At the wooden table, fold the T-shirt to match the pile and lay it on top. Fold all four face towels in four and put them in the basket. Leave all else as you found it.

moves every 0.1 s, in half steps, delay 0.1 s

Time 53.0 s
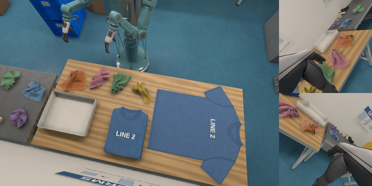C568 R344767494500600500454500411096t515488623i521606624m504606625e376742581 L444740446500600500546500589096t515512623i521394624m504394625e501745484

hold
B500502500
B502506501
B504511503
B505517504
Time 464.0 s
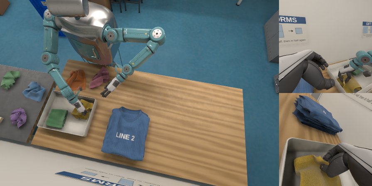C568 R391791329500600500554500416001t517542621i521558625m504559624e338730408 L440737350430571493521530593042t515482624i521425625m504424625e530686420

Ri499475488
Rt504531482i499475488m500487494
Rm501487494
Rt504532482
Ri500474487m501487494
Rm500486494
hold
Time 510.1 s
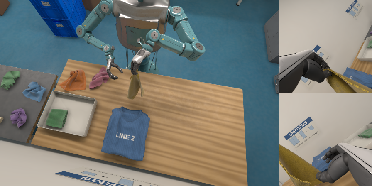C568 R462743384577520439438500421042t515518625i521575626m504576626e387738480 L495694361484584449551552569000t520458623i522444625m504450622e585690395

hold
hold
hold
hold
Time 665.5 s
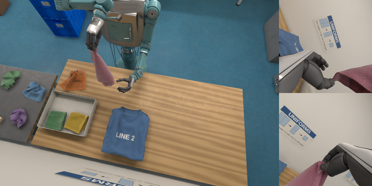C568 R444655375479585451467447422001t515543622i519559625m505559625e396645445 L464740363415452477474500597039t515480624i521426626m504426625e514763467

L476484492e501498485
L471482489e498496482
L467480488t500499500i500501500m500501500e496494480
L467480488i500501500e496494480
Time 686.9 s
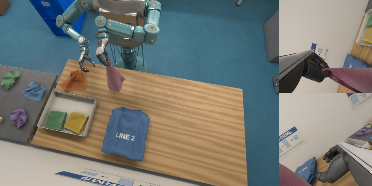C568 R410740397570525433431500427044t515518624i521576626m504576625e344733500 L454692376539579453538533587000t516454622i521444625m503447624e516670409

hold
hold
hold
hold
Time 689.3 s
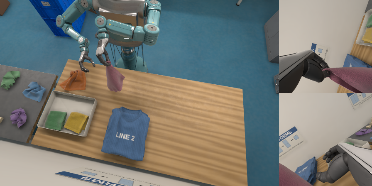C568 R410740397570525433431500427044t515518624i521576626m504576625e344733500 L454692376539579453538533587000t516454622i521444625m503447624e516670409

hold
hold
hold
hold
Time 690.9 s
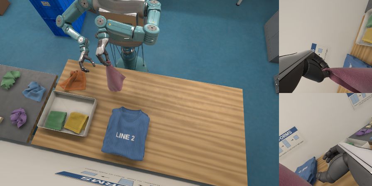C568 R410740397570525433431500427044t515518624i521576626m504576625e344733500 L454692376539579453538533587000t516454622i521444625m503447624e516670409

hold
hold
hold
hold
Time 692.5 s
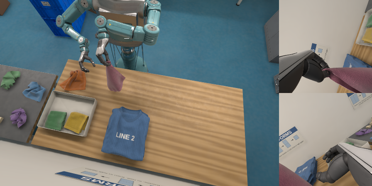C568 R410740397570525433431500427044t515518624i521576626m504576625e344733500 L454692376539579453538533587000t516454622i521444625m503447624e516670409

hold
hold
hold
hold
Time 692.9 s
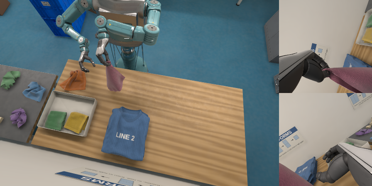C568 R410740397570525433431500427044t515518624i521576626m504576625e344733500 L454692376539579453538533587000t516454622i521444625m503447624e516670409

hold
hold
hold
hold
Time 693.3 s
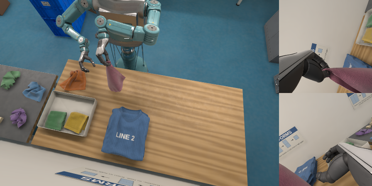C568 R410740397570525433431500427044t515518624i521576626m504576625e344733500 L454692376539579453538533587000t516454622i521444625m503447624e516670409

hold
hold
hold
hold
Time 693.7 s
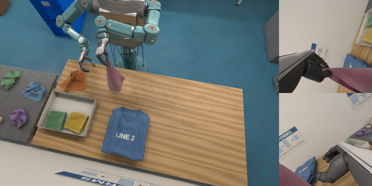C568 R410740397570525433431500427044t515518624i521576626m504576625e344733500 L454692376539579453538533587000t516454622i521444625m503447624e516670409

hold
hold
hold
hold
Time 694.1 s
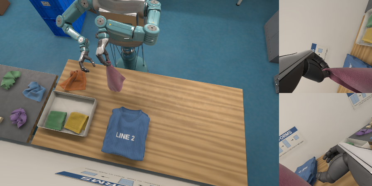C568 R410740397570525433431500427044t515518624i521576626m504576625e344733500 L454692376539579453538533587000t516454622i521444625m503447624e516670409

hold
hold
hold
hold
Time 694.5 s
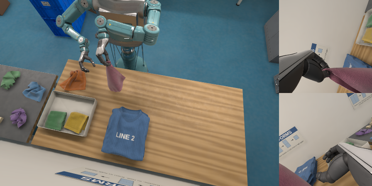C568 R410740397570525433431500427044t515518624i521576626m504576625e344733500 L454692376539579453538533587000t516454622i521444625m503447624e516670409

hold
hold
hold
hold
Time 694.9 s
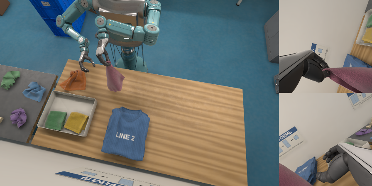C568 R410740397570525433431500427044t515518624i521576626m504576625e344733500 L454692376539579453538533587000t516454622i521444625m503447624e516670409

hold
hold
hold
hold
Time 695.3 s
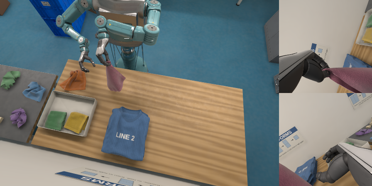C568 R410740397570525433431500427044t515518624i521576626m504576625e344733500 L454692376539579453538533587000t516454622i521444625m503447624e516670409

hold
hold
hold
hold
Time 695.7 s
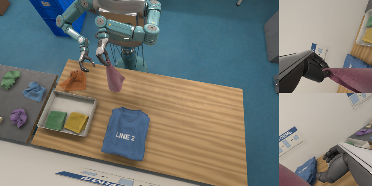C568 R410740397570525433431500427044t515518624i521576626m504576625e344733500 L454692376539579453538533587000t516454622i521444625m503447624e516670409

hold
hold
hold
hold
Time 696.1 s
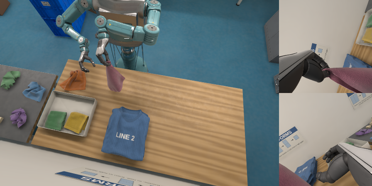C568 R410740397570525433431500427044t515518624i521576626m504576625e344733500 L454692376539579453538533587000t516454622i521444625m503447624e516670409

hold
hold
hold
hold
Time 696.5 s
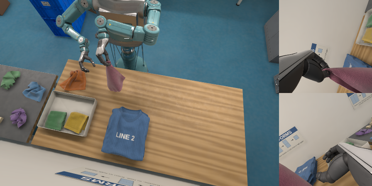C568 R410740397570525433431500427044t515518624i521576626m504576625e344733500 L454692376539579453538533587000t516454622i521444625m503447624e516670409

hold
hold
L498498500505498493500e491490504
L498498500510498488500e487476509
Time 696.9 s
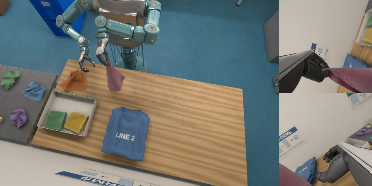C568 R410740397570525433431500427044t515518624i521576626m504576625e344733500 L454692376539579453538533587000t516454622i521444625m503447624e516670409

L496498499515498481500e478468513
L495500497520498476500e473466516
L495498497521496473500e465460521
L498498498521496473500e465466521
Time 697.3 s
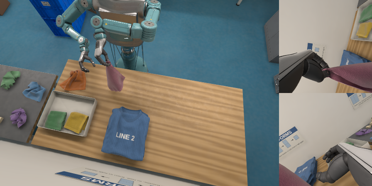C568 R410740397570525433431499428044t515518624i521576626m504576625e345732500 L454692375551577462539519590000t516454622i521444625m503447624e512664412

L498498498521498473500
L497498496522498475500
L495500497521496473500
L495500497521496473500
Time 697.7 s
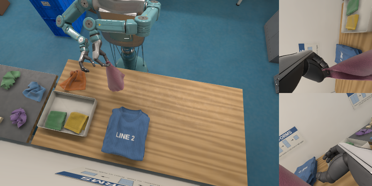C568 R410740397570525433431500428044t515518624i521576626m504576625e344733500 L454692375566571475539496592000t516454622i521444625m503447624e504660415

L496500499521498473500
L498500498519498474500
L498502498518498476500
L498502498516498478500
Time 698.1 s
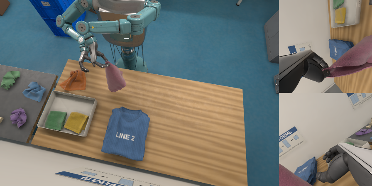C568 R410740397570525433431500428044t515518624i521576626m504576625e344733500 L454691375579560487534475591000t516454622i521444625m503447624e494661419

L498502498513498483500
L500500498508498490500
L500500500505500495500
hold
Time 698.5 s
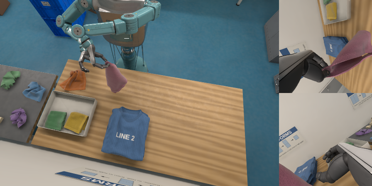C568 R410740397570525433431500428044t515518624i521576626m504576625e344733500 L454691375586551494528462588000t516454622i521444625m503447624e486663422

L500500500
hold
hold
hold
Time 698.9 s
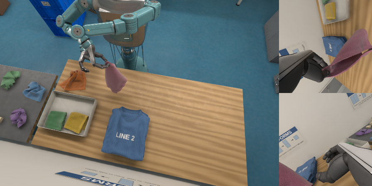C568 R410740397570525433431500427044t515518624i521576626m504576625e344733500 L454691375587550494528461588000t516454622i521444625m503447624e486663422

hold
hold
hold
hold
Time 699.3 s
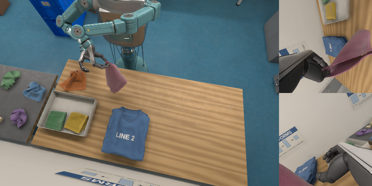C568 R410740397570525433431500427044t515518624i521576626m504576625e344733500 L454691375586550494528461588000t516454622i521444625m503447624e486663422

hold
hold
hold
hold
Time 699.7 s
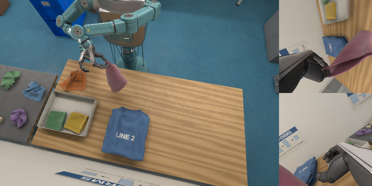C568 R410740397570525433431500427044t515518624i521576626m504576625e344733500 L454691375586550494528461588000t516454622i521444625m503447624e486663422

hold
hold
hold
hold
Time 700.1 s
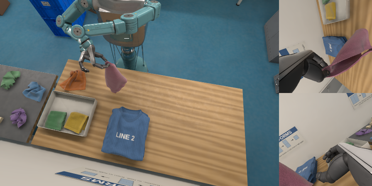C568 R410740397570525433431500427044t515518624i521576626m504576625e344733500 L454691375586550494528461588000t516454622i521444625m503447624e486663422

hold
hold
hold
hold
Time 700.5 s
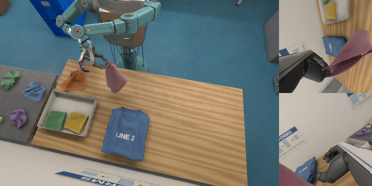C568 R410740397570525433431500427044t515518624i521576626m504576625e344733500 L454691375586550494528461588000t516454622i521444625m503447624e486663422

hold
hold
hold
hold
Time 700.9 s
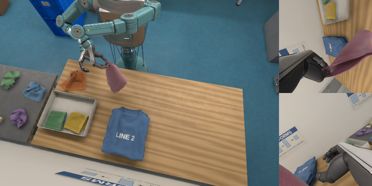C568 R410740397570525433431500427044t515518624i521576626m504576625e344733500 L454691375586550494528461588000t516454622i521444625m503447624e486663422

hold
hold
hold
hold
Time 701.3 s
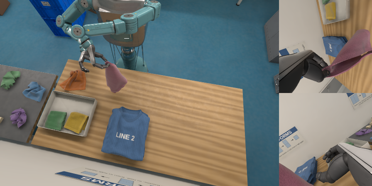C568 R410740397570525433431500427044t515518624i521576626m504576625e344733500 L454691375586550494528461588000t516454622i521444625m503447624e486663422

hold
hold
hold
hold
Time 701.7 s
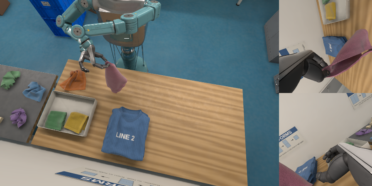C568 R410740397570525433431500427044t515518624i521576626m504576625e344733500 L454691375586550494528461588000t516454622i521444625m503447624e486663422

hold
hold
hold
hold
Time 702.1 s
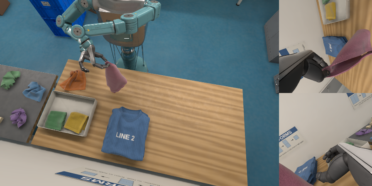C568 R410740397570525433431500427044t515518624i521576626m504576625e344733500 L454691375586550494528461588000t516454622i521444625m503447624e486663422

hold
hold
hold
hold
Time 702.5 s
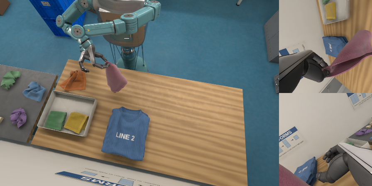C568 R410740397570525433431500427044t515518624i521576626m504576625e344733500 L454691375586550494528461588000t516454622i521444625m503447624e486663422

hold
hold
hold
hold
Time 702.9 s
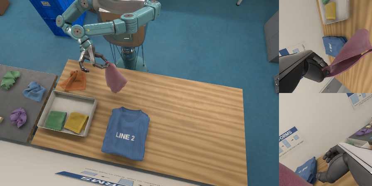C568 R410740397570525433431500427044t515518624i521576626m504576625e344733500 L454691375586550494528461588000t516454622i521444625m503447624e486663422

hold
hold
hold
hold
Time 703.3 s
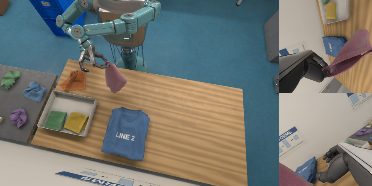C568 R410740397570525433431500427044t515518624i521576626m504576625e344733500 L454691375586550494528461588000t516454622i521444625m503447624e486663422

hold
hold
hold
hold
